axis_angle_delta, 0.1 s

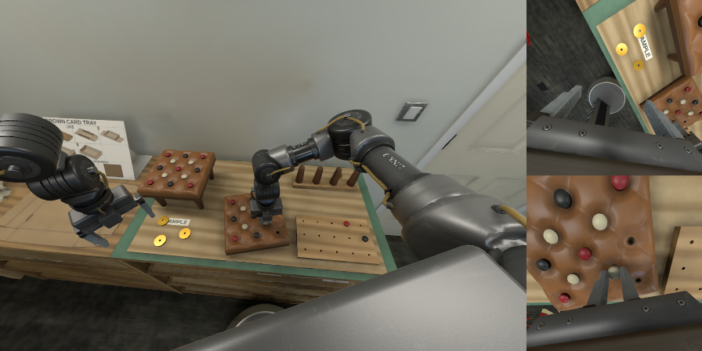R 452 -124 93, 0 0 -100, -15 -99 0, 22. L 440 271 284, 0 0 -100, 48 -88 0, 110. Base. Head -16 49. Camera 126 -21 750, 63 -18 -75, -27 -96 0

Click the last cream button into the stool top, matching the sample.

right position: 0.0 0.0 -0.5; rotation: 0.29 -0.90 -0.31 0.1; gripper: 0.0
left position: 0.0 0.0 0.0
base: 0.0 0.0 0.0
